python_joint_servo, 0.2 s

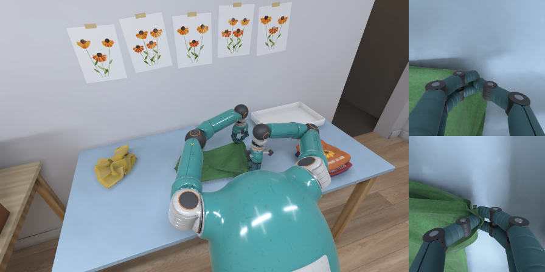R joints 92 62 -39 144 98 -102 -73, 327 -123 59, 0 13 -99, -99 10 1, 0, tips 0 -4 141, 12 7 145, -12 6 144. L joints 129 12 -76 55 -96 82 -23, 576 -179 54, 21 -11 -97, -8 -99 9, 0, tips 0 4 141, 12 -6 145, -12 -7 144. Torso joints 323. Base. Camera -316 264 843, 77 -20 -60, -30 -95 -6
right.servo_j([1.610, 1.090, -0.678, 2.510, 1.715, -1.777, -1.283])
right.gripper.move(0.000)
right.move_thumb(0.000, -0.004, 0.141)
right.move_index(0.012, 0.007, 0.145)
right.move_middle(-0.012, 0.006, 0.144)
left.servo_j([2.244, 0.209, -1.323, 0.962, -1.667, 1.430, -0.398])
left.gripper.move(0.000)
left.move_thumb(0.000, 0.004, 0.141)
left.move_index(0.012, -0.006, 0.145)
left.move_middle(-0.012, -0.007, 0.144)
torso.move(0.323)
base.move(0.000, 0.000, 0.000)

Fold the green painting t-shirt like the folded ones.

right.servo_j([1.437, 0.982, -0.514, 2.510, 1.661, -1.927, -1.269])
right.move_thumb(0.000, 0.018, 0.127)
right.move_index(0.012, -0.014, 0.133)
right.move_middle(-0.012, -0.013, 0.134)
left.servo_j([2.232, 0.186, -1.329, 0.935, -1.667, 1.420, -0.423])
left.move_thumb(0.000, -0.018, 0.127)
left.move_index(0.012, 0.014, 0.133)
left.move_middle(-0.012, 0.013, 0.133)
